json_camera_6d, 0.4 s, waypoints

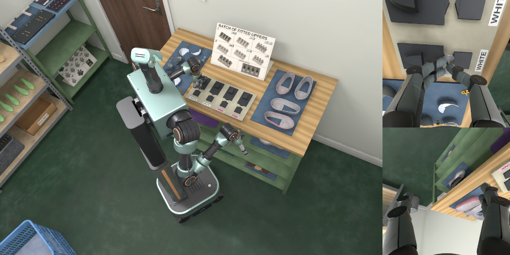R 294 86 1714, 45 28 85, -25 -87 42, 126, tips 0 -75 146, 12 74 147, -12 74 147. L 51 -293 2086, 15 46 87, -50 80 -33, 0, tips 0 8 145, 12 -8 146, -12 -8 146. Base. Camera 1726, -14 -49 -86
{"right": {"position": [0.294, 0.086, 1.714], "rotation": [-0.858, 0.403, 0.319, -0.254, -0.872, 0.418], "gripper": 0.126, "thumb": [0.000, -0.075, 0.146], "index": [0.012, 0.074, 0.147], "middle": [-0.012, 0.074, 0.147]}, "left": {"position": [0.051, -0.293, 2.086], "rotation": [0.851, 0.389, -0.354, -0.503, 0.798, -0.332], "gripper": 0.000, "thumb": [0.000, 0.008, 0.145], "index": [0.012, -0.008, 0.146], "middle": [-0.012, -0.008, 0.146]}, "base": [0.000, 0.000, 0.000]}

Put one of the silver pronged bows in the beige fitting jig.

{"right": {"position": [0.294, 0.086, 1.714], "rotation": [-0.858, 0.403, 0.319, -0.253, -0.872, 0.419], "gripper": 0.126, "thumb": [0.000, -0.075, 0.146], "index": [0.012, 0.074, 0.147], "middle": [-0.012, 0.074, 0.147]}, "left": {"position": [0.054, -0.282, 2.105], "rotation": [0.856, 0.375, -0.357, -0.492, 0.803, -0.336], "gripper": 0.001, "thumb": [0.000, 0.003, 0.143], "index": [0.012, -0.004, 0.144], "middle": [-0.012, -0.004, 0.144]}, "base": [0.000, 0.000, 0.000]}
